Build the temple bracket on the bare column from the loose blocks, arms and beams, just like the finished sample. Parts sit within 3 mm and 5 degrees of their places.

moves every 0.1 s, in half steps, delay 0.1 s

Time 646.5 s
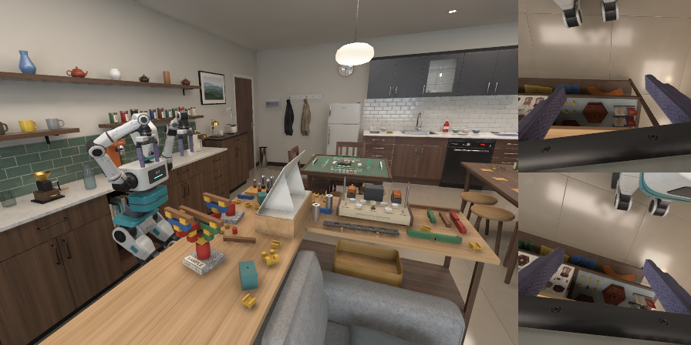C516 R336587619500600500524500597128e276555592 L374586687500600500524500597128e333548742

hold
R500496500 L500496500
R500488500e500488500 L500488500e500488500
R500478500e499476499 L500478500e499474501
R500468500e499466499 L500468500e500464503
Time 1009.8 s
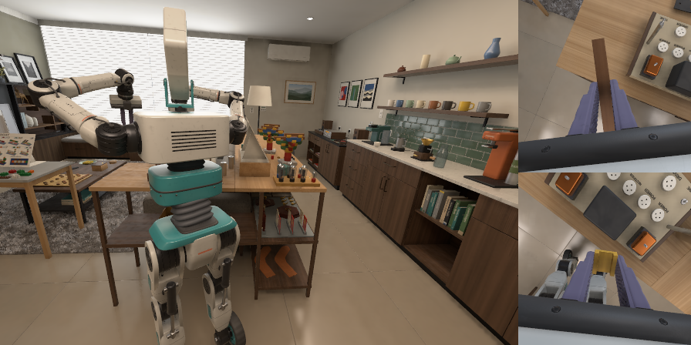C519 R393561570500600500580500560033e466506581 L331548544476591533580500560019e313507456

L499498496 B462499546
L499498496500498500500 B457498552
R500500498 B452497558
B448497562
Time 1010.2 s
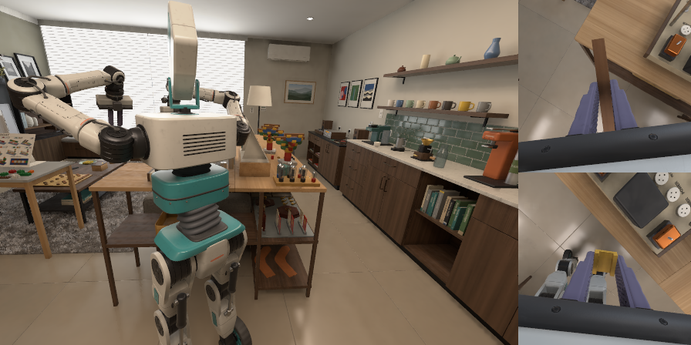C519 R390561549500600500570500571033e460506570 L332548514471591529570500572019e329507422

B445496566
B442496570
B439496574
B437496577
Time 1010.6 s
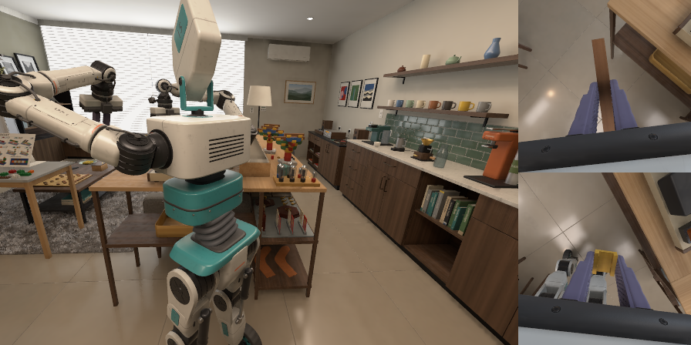C519 R391561519500600500553500585033e454506554 L342547473465591522553500585019e359507382

B435495579
B434495580
B433495581
R500500500 B433495582
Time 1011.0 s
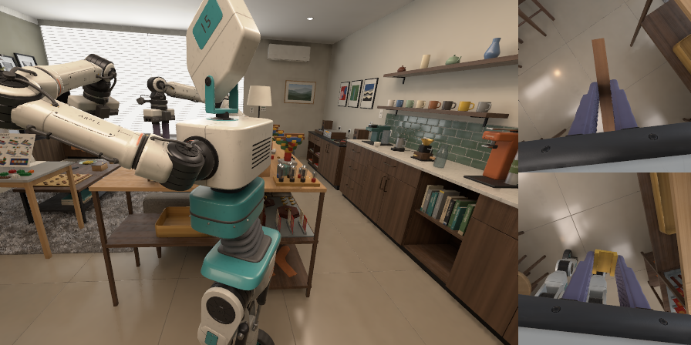C519 R400561486500600500531500595033e452506535 L364547429461591513530500595019e403507345

B433495582
B434495580
B435495579
B436495577
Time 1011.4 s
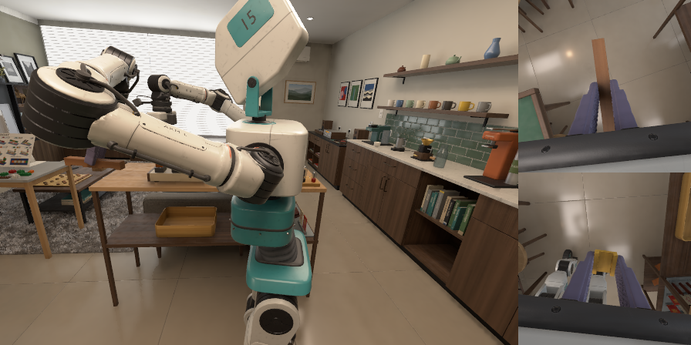C519 R417561455500600500506500600033e455506517 L396547391459591503505499600019e456507320

B438496574
B442496571
B445496567
B448497563
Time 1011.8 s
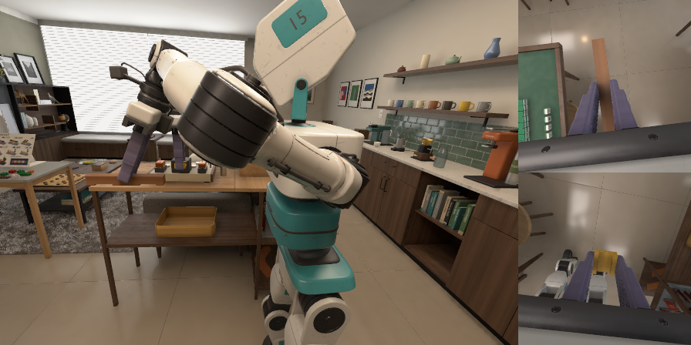C519 R439560432500600500483500599033e462506501 L433547365459591493483499598019e506507309

R498500502 B452498558
B457498553
B461498547
B466499541
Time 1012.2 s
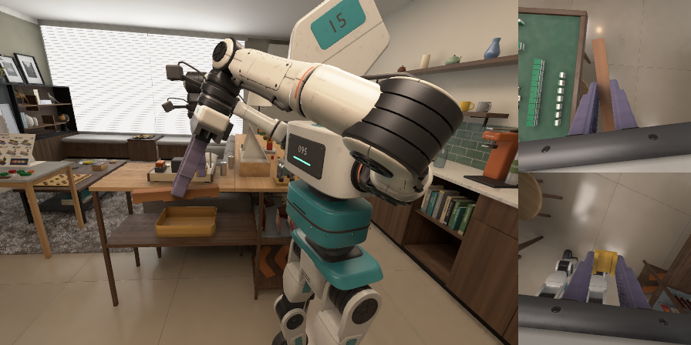C519 R459560418500600500466500594033e469506491 L465547351461591486465500594019e545507309

R498500502 L498500502 B471499535
B477499528
B482500521
L496502501 B488500515
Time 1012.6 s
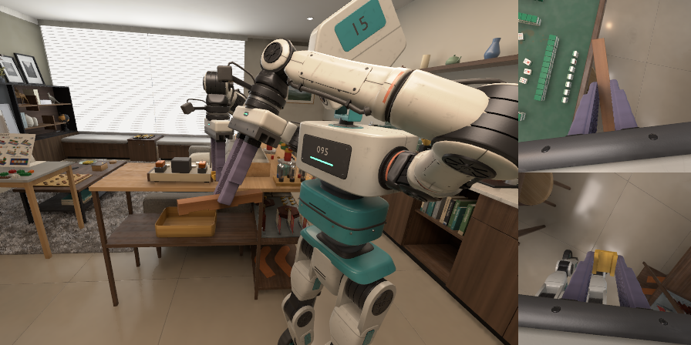C519 R471560412500600500457500590033e474506486 L484547346463591482456500590019e565507311

R498502502 L496502501 B494500508
B497500503
B495500503
B490500506
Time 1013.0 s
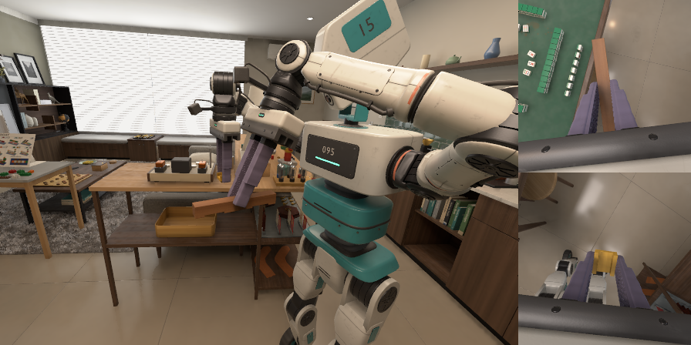C519 R474561411500600500454500589033e475507485 L488547345464591481454500589019e569507312

R504498499 B484500510
B479500514
B474500518
B469500521
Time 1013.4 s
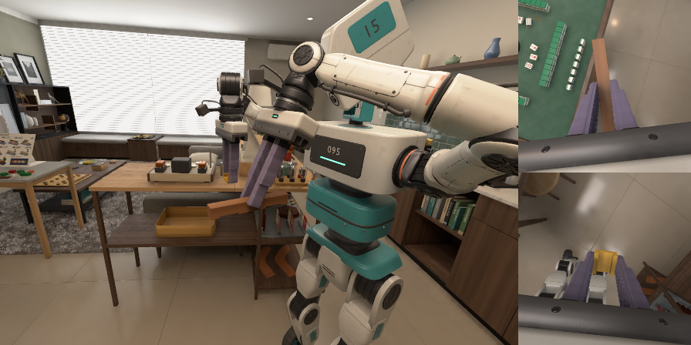C519 R481561411500600500451500587033e480507485 L498547346464591480451500587019e582507316

L504498499 B464499523
B460499526
B455499530
B451498533
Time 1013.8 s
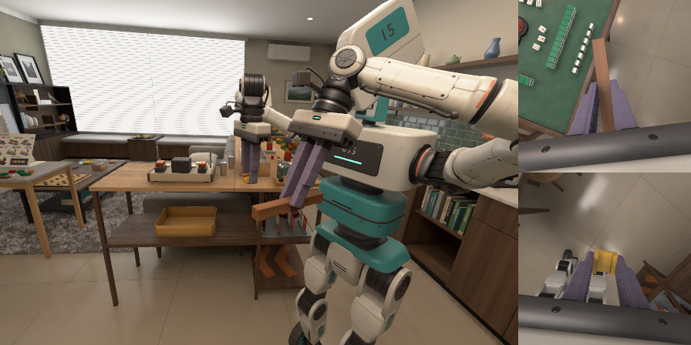C519 R498561412500600500445500583033e492507485 L520547348466591477444500583019e607507325

R502498500 B448498535
B445498537
B441498539
B438498541
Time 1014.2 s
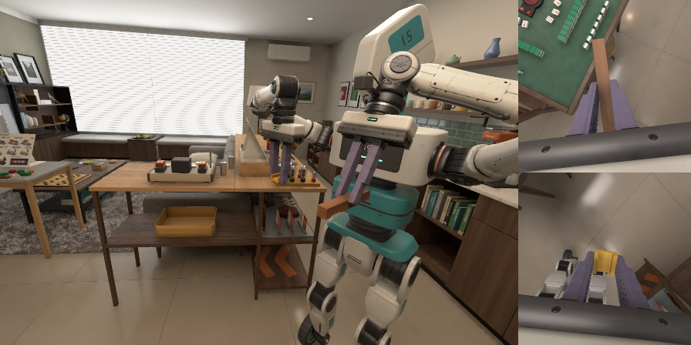C519 R522561414500600500436500577033e508506487 L550547353469591474435500576019e641507342

B435498543
B433497544
B432497545
B430497546
